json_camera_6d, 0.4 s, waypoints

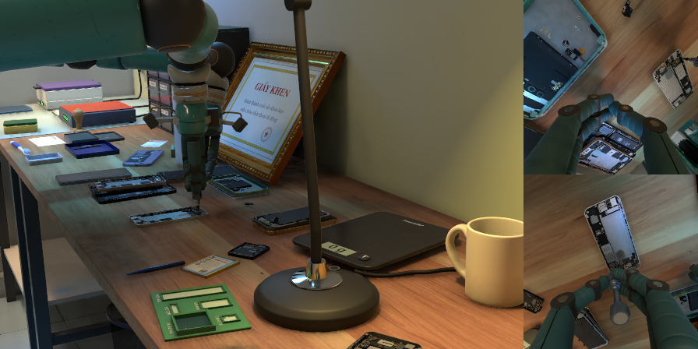R -117 16 1274, 3 97 25, -11 -24 96, 3, tips 0 -10 145, 12 9 146, -12 12 145. L -129 6 1426, -17 98 1, -34 -5 -94, 0, tips 0 6 145, 12 -4 146, -12 -3 146. Base. Camera 391, -2 -97 -25
{"right": {"position": [-0.117, 0.016, 1.274], "rotation": [-0.993, 0.058, -0.103, -0.114, -0.241, 0.964], "gripper": 0.003, "thumb": [0.000, -0.010, 0.145], "index": [0.012, 0.009, 0.146], "middle": [-0.012, 0.012, 0.145]}, "left": {"position": [-0.129, 0.006, 1.426], "rotation": [0.923, 0.166, -0.347, -0.344, -0.051, -0.938], "gripper": 0.000, "thumb": [0.000, 0.006, 0.145], "index": [0.012, -0.004, 0.146], "middle": [-0.012, -0.003, 0.146]}, "base": [0.000, 0.000, 0.000]}

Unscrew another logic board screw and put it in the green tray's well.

{"right": {"position": [-0.117, 0.018, 1.274], "rotation": [-0.993, 0.058, -0.103, -0.114, -0.242, 0.964], "gripper": 0.000, "thumb": [0.000, 0.004, 0.138], "index": [0.012, 0.003, 0.143], "middle": [-0.012, -0.004, 0.138]}, "left": {"position": [-0.129, 0.006, 1.426], "rotation": [0.923, 0.165, -0.347, -0.344, -0.050, -0.938], "gripper": 0.000, "thumb": [0.000, 0.004, 0.144], "index": [0.012, -0.002, 0.145], "middle": [-0.012, -0.002, 0.146]}, "base": [0.000, 0.000, 0.000]}
